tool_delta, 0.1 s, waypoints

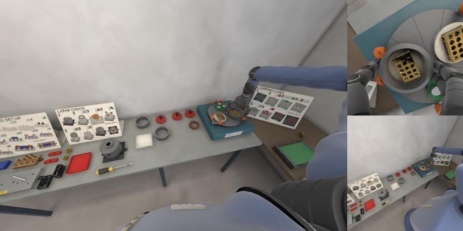R 543 713 718, 0 100 1, -95 -1 30, 138, tips 0 -81 177, 15 80 178, -15 79 178. Base. Head -12 46. Camera 859, 0 72 69, 100 1 0

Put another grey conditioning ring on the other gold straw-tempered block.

R501500495500500500503t500499500i500500500m500502500 B500500500 E501500
